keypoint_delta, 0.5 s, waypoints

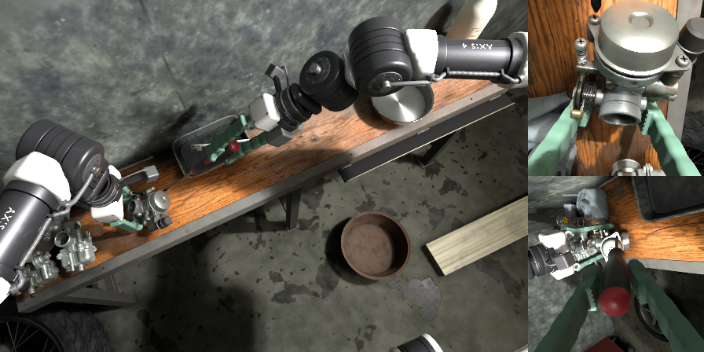R -115 629 296, -78 60 -19, 58 80 18, 26. L -336 775 219, -3 100 -1, 21 0 -98, 42. Camera 805, -5 93 37, 100 5 0

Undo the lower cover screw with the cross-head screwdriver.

R499500504516528522485472475 L501504500498499509502499492
